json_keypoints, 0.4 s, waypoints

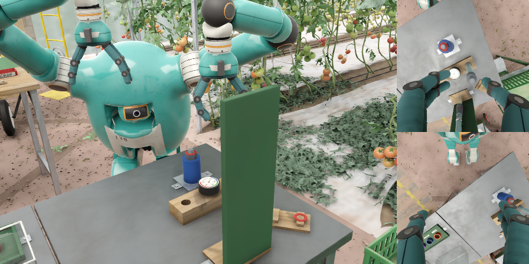R 371 -15 291, 0 0 -100, 0 100 0, 126, tips 0 -75 146, 12 74 147, -12 74 147. L 475 290 225, 0 -1 -100, -11 99 -1, 58, tips 0 44 146, 12 -31 146, -12 -32 147. Base. Camera 1272 258 542, -91 -2 -42, -1 100 -4
{"right": {"points": [371.5, -15.5, 410.7, 371.4, -88.5, 290.6, 371.5, 57.6, 290.8], "thumb": [0.0, -74.9, 145.6], "index": [11.5, 73.6, 146.7], "middle": [-11.5, 73.6, 146.7]}, "left": {"points": [474.7, 290.9, 344.8, 470.4, 328.6, 224.4, 478.8, 251.1, 225.1], "thumb": [0.0, 43.9, 145.8], "index": [11.5, -30.6, 146.5], "middle": [-11.5, -31.6, 146.6]}, "base": [0.0, 0.0, 0.000]}

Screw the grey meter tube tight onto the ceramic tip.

{"right": {"points": [371.6, -15.6, 410.7, 371.5, -88.5, 290.6, 371.6, 57.6, 290.7]}, "left": {"points": [493.4, 320.0, 335.4, 487.7, 350.7, 215.4, 498.4, 288.8, 215.5], "thumb": [0.0, 32.8, 145.3], "index": [11.5, -27.0, 146.5], "middle": [-11.5, -28.0, 146.6]}, "base": [0.0, -0.1, 0.000]}
